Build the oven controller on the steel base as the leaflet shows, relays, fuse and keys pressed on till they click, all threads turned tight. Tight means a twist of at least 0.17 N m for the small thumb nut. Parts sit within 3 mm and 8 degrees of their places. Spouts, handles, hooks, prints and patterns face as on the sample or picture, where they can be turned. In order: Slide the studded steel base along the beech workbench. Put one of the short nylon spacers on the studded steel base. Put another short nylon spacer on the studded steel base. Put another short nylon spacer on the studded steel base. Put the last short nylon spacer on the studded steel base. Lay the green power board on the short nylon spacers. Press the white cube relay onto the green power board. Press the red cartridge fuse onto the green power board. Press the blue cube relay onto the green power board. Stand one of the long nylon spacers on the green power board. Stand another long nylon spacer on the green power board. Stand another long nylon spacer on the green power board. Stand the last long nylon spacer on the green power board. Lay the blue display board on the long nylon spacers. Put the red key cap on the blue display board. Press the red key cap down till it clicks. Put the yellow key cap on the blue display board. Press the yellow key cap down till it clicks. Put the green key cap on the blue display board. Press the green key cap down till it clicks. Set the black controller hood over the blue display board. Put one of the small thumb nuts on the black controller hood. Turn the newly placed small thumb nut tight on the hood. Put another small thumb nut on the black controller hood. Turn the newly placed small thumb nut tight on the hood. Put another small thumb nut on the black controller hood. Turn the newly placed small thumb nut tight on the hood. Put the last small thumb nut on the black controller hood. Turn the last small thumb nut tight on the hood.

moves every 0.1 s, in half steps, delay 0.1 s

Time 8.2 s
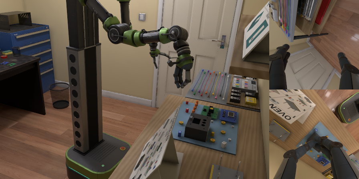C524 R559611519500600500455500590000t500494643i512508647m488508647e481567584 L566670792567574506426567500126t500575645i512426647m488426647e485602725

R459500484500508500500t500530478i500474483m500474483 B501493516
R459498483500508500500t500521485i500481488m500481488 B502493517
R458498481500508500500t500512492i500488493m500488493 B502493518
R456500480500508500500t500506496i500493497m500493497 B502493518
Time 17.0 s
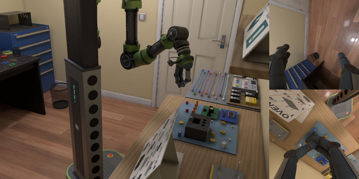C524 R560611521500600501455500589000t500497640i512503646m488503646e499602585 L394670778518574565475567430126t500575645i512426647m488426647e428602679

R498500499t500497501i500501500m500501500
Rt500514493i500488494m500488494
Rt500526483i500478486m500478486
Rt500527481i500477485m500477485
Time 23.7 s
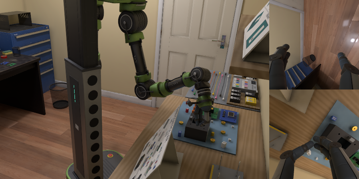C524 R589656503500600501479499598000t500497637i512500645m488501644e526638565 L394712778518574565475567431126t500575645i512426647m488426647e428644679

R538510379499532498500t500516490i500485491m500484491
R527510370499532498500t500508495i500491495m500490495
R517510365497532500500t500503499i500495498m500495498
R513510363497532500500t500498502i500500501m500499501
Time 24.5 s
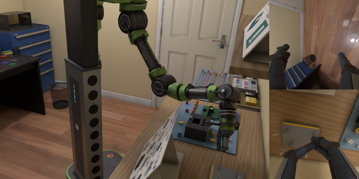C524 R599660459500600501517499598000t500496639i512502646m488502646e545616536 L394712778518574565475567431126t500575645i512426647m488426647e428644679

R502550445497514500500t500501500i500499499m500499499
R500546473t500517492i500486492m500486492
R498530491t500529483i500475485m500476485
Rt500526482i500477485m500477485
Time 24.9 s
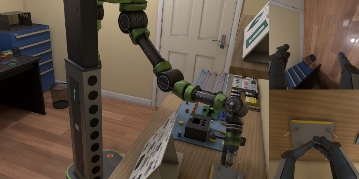C524 R600668449500600500525500597000t500498638i512501644m488501644e547609530 L394711778518574565475567431126t500575645i512426647m488426647e428644679

Rt500517489i500484490m500484490
R498500501t500510494i500490495m500489495
Rt500504498i500495498m500495498
Rt500499500i500499500m500499500
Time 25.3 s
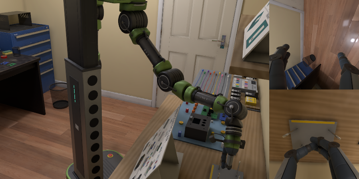C524 R600670448500600500525500597000t500502637i512498643m488499643e547609530 L394711778518574565475567431126t500575645i512426647m488426647e428644679

Rt500494503i500504502m500503502
R497498503t500489505i500508504m500508504
R497496505
R497496508
Rt500496502i500502501m500502501
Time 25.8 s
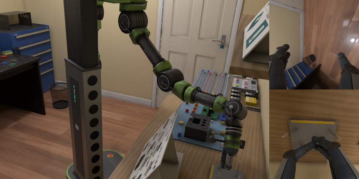C524 R600670449500600500525500597000t500492641i512505647m488505647e547610531 L394711778518574565475567431126t500575645i512426647m488426647e428644679

R497498503t500512495i500490495m500490495
Rt500525485i500479487m500479487
Rt500530480i500475483m500474483
R498498501500498500500t500519487i500483489m500483489
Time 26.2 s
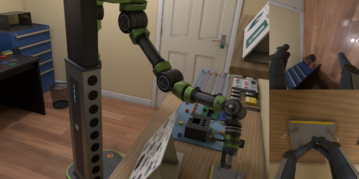C524 R600670449500600500525500597000t500500638i512500644m488500644e547610531 L394712778518574565475567431126t500575645i512426647m488426647e428644679

R498502510500488500500t500510494i500489494m500489494
R499506520500476500500t500504498i500494498m500494498
R497510530500468500500t500499501i500499501m500499501
R496510535500466500500t500494503i500503502m500504502
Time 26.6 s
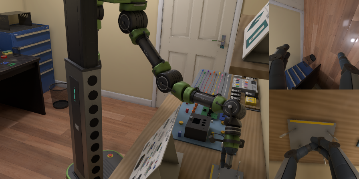C524 R600670451500600500517500599000t500501638i512499644m488499644e545614534 L394711778518574565475567431126t500575645i512426647m488426647e428644679

R496506535500474500500t500490504i500507503m500507503
R498502534500484497500
R499500533
R498502534
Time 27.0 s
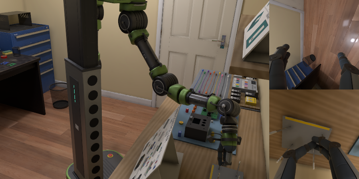C524 R599672457500600500503500600000t500493641i512505646m488505646e541620539 L394712778518574565475567431126t500575645i512426647m488426647e428644679

R496504532500500500500t500511495i500490496m500491496
R494508532t500524486i500479488m500480488
R492510531t500529481i500475484m500475484
R491512532t500520487i500483489m500483489
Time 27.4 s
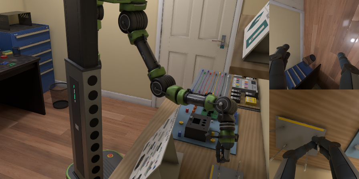C524 R599673462501600499502501600000t500498639i512499644m488500644e540623543 L394712778518574565475567431126t500575645i512426647m488426647e428644679

R489516539t500524484i500481488m500481488
R489518545m500489493
R488522550
R488524553t500525484i500482488m500492495
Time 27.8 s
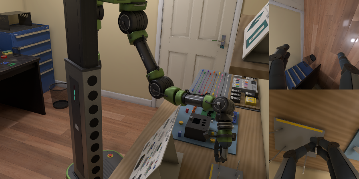C524 R598673465501600499503501600000t500498639i512497643m488489637e538626546 L395711778518574565475567431126t500575645i512426647m488426647e428644679

R488526556
R488528556i500483488m500494496
R485526561t500526484i500482488m500493496
R484524567
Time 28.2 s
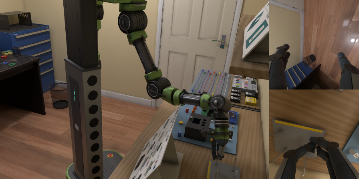C524 R597675471501600498503502600000t500497640i512497643m488487636e535629550 L394711778518574565475567431126t500575645i512426647m488426647e428644679

R481522572
R482522577
R481520578
R481520578
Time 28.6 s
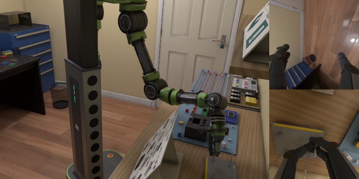C524 R595675478501600498503502600000t500496641i512496643m488486636e532633556 L394711778518574565475567431126t500575645i512426647m488426647e428644680

R479520577
R478520572
R480520563
R481518554
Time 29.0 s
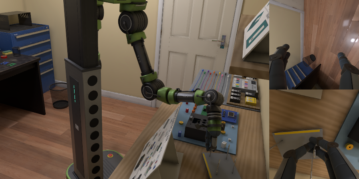C524 R594675487501600498503502600000t500496641i512496643m488485636e528636561 L394711778518574565475567431126t500575645i512426647m488426647e428644680

R483518541
R488518529
hold
hold
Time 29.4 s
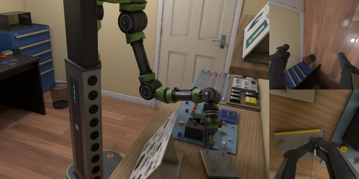C524 R593675491500600498503502600000t500496641i512496643m488486636e527637563 L394711778518574565475567431126t500575645i512426647m488426647e428644680

hold
hold
R494516505
R495512497
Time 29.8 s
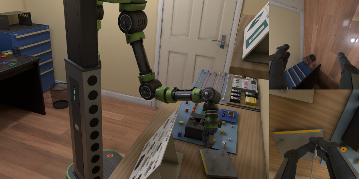C524 R592675491501600499503501600000t500497641i512496643m488487636e527637563 L394711778518574565475567431126t500575645i512426647m488426647e428644679

R495496491
R495474491
R495444494
R495420497i500481487
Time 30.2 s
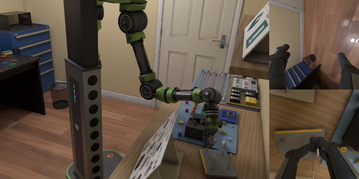C524 R593674490500600500502500600000t500501640i512497643m488489637e528636561 L394711778518574565475567431126t500575645i512426647m488426647e428644679

R494418500t500522484m500491495
R494434500
R499460498t500518487i500484490m500493496
Rt500519486i500484490m500490494
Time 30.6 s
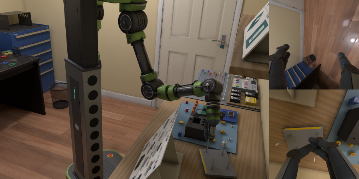C524 R592661490501600500502500600000t500505638i512494641m488489638e530635559 L394712778518574565475567430126t500575645i512426647m488426647e428644679

hold
hold
Ri500483489
hold
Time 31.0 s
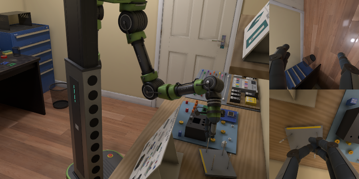C524 R592660489500600500502500600000t500505638i512494641m488489638e530635559 L394711778518574565475567431126t500575645i512426647m488426647e428644679

Rt500515489i500487492m500493496
Rt500511492i500492495m500497499
Rt500494501i500508502m500513505
Rt500474506i500523505m500531508
Rt500469506i500530506m500535508
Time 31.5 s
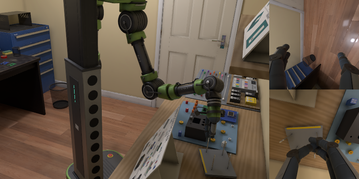C524 R592660489500600500502500600000t500502639i512495641m488492639e530635559 L394712778518574565475567431126t500575645i512426647m488426647e428644679

Rt500468506m500534509
Ri500525504m500529507
Ri500512501
R497498500i500506500
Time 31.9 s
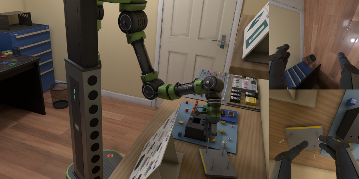C524 R592660489500600500502500600037t500471644i512525647m488525647e530635559 L394712778518574565475567431126t500575645i512426647m488426647e428644679

Rt500500501
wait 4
Ri500499500
Rm500500499
R499500498
hold
hold
hold
R498486504
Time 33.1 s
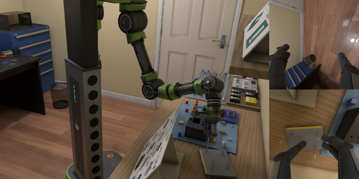C524 R592660489500600500502500600040t500471645i512528647m488528646e530635559 L394712778518574565475567431126t500575645i512426647m488426647e428644679

R499474511500498500500t500504500i500495499m500497500
R502470541502490499500t500510500i500494499m500490500
R505478575503482497500t500505500
R507492608503476497500t500505500i500495500m500496500
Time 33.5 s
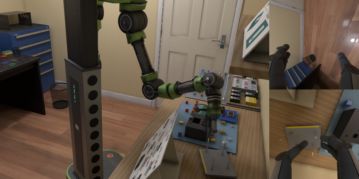C524 R593656495501600501498499600028t500477645i512523646m488521646e530635561 L394711778518574565475567431126t500575645i512426647m488426647e428644679

R510502627502472496500t500504500i500496500m500497500
R511510637503470495500i500496500
R512512641505468496500t500508497i500495498m500493498
R511512640506468495500t500501500i500498500m500499500
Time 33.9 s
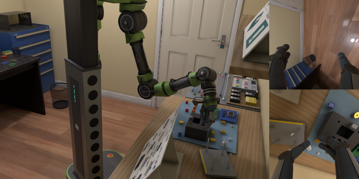C524 R595657518503600502480499598019t500482645i512518646m488518646e522640572 L394712778518574565475567430126t500575645i512426647m488426647e428644679

R511512640506468495500t500499501
R511512640506468495500i500501501
R512512638505468496500
R511512637506468498500
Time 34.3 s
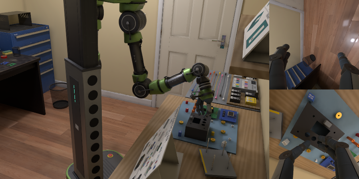C524 R597660542505600505462497592019t500481646i512518646m488518646e515642580 L394712778518574565475567430126t500575645i512426647m488426647e428644679

R511516634507470496500
R510526624507472496500
R510540608506476498500
R507558581504482499500
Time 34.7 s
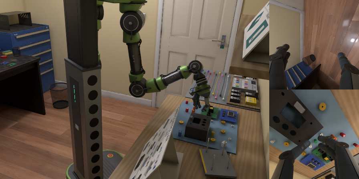C524 R599664565506599509447496584020t500481646i512518646m488518646e509643584 L394712778518574565475567430126t500575645i512426647m488426647e428644679

R503572555504486499500
R501572528
R499558511
R498534501
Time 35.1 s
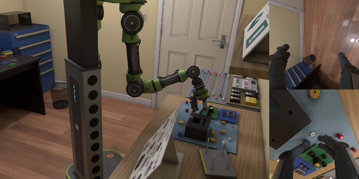C524 R600676572505599511441494581020t500481646i512518646m488518646e504644585 L394712778518574565475567430126t500575645i512426647m488426647e428644679

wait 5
R500500497
hold
hold
hold
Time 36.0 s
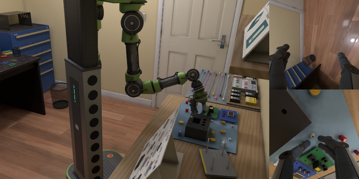C524 R600678572505599511441494581020t500481646i512518646m488518646e504644585 L394712778518574565475567430126t500575645i512426647m488426647e428644679

R500516497
R500530494
R500540494
R499534496
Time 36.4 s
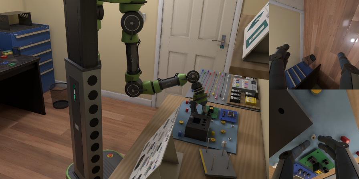C524 R600682572505599511442494581020t500481646i512518646m488518646e503644585 L394712778518574565475567430126t500575645i512426647m488426647e428644679

R499522498
hold
hold
Rt500504500i500497500m500497500
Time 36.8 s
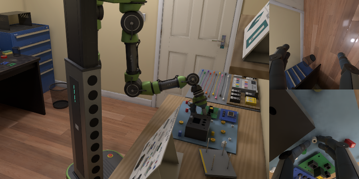C524 R600684572506599511441495581019t500482646i512518646m488518646e502644585 L394712778518574565475567430126t500575645i512426647m488426647e428644679

Rt500505500i500496500m500496500
Rt500505500i500496500
Rt500506499i500496500m500496500
Rt500506499i500496500m500496500
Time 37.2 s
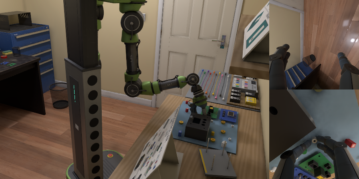C524 R601684571506599511441495581012t500485646i512514646m488514646e502644585 L394712778518574565475567430126t500575645i512426647m488426647e428644679

Rt500506499i500496500m500496500
Rt500501500i500498500m500496500
Rt500499500i500501500m500496500
Rm500496500
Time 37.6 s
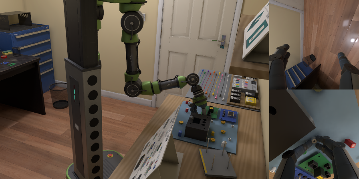C524 R600684572506599511441495581007t500487646i512513647m488509646e502644585 L394712778518574565475567430126t500575645i512426647m488426647e428644679

R497502500500500500500m500496500
Rt500501500i500498500m500501500
Rt500504499i500496499m500499499
Rt500506498i500495498m500498499
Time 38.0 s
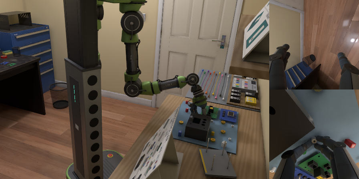C524 R600684572506599510441495581006t500487645i512513647m488507646e502644585 L394712778518574565475567430126t500575645i512426647m488426647e428644679

Ri500495498
R499502498i500495498
hold
hold
R499486498t500503499
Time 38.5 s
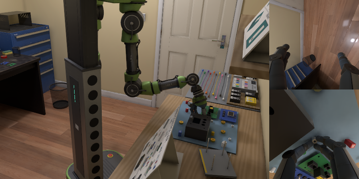C524 R600684572506599511441495581002t500489645i512513646m488505645e502644585 L394712778518574565475567430126t500575645i512426647m488426647e428644679

R499468498
R500436497
R500412494
R503402482
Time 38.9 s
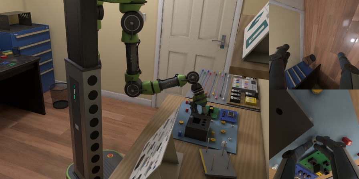C524 R600678572506599511441495581002t500489645i512513646m488505645e504644585 L394712778518574565475567430126t500575645i512426647m488426647e428644679

R504408468
R506426444500502500500
R511444424
R514466400500504500500
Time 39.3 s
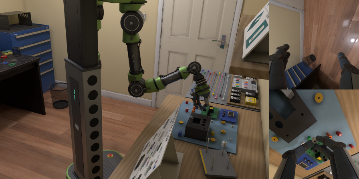C524 R601663565506599511442495581002t500489645i512513646m488505645e511643583 L394712778518574565475567430126t500575645i512426647m488426647e428644679

R515482383500504500500
R517494371500506500500
R517500368
R517502365500504500500
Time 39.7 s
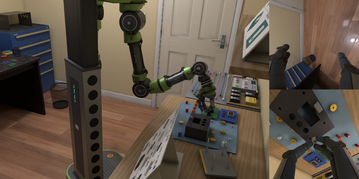C524 R604660546506599511444494583002t500489645i512513646m488505645e519642578 L394712778518574565475567430126t500575645i512426647m488426647e428644679

R517500365500504500500
R517500365499506498500
R517500365497506500500
R516500366497506500500
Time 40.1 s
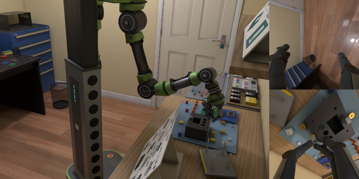C524 R608660522506599511446494584002t500489645i512513646m488505645e527638568 L394712778518574565475567431126t500575645i512426647m488426647e428644679

R517498368
R515498372499504498500
R515500381499504498500
R512500404499504498500
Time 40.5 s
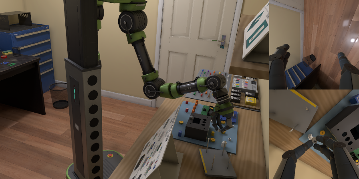C524 R611660499506599511448494585002t500489645i512513646m488505645e535632557 L394712778518574565475567431126t500575645i512426647m488426647e428644679

R507498432
R502498463
hold
hold
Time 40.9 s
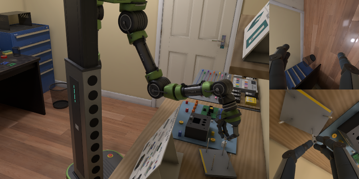C524 R612660488507599510450494586002t500489645i512513646m488505645e537629552 L394711778518574565475567431126t500575645i512426647m488426647e428644679

hold
R498498501500502500500
hold
R498500501
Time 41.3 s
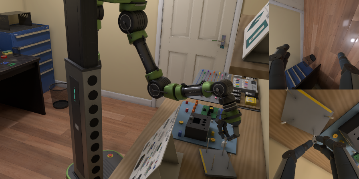C524 R612660488507599510450495587002t500489645i512513646m488505645e537629552 L394712778518574565475567431126t500575645i512426647m488426647e428644679

R496506501
R496512501
R497514500
R498522501
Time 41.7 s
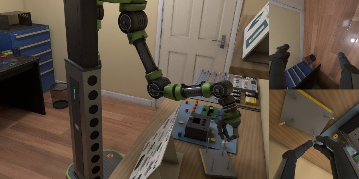C524 R612662488507599510450494587002t500489645i512513646m488505645e537629552 L394712778518574565475567431126t500575645i512426647m488426647e428644679

R498534501
R498550501
R497562500
R497568500
